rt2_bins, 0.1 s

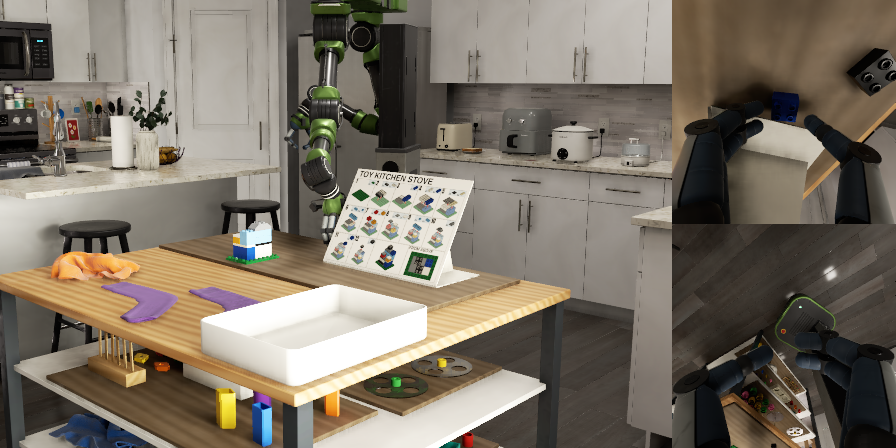R 345 -175 1121, 0 0 -100, -79 -62 0, 21, tips 0 -19 129, 12 18 131, -12 18 131. L -111 711 923, -14 6 -99, -28 -96 -2, 44, tips 0 31 145, 12 -30 147, -12 -30 146. Base. Camera -858 3006 1410, 31 -94 -18, -95 -31 0

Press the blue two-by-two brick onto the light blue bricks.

0 128 128 128 128 128 128 214 128 128 128 128 128 128 128 128 128 128 128 125 128 128 128 167 128 126 128 128 129 128 128 130 128 128 128 128
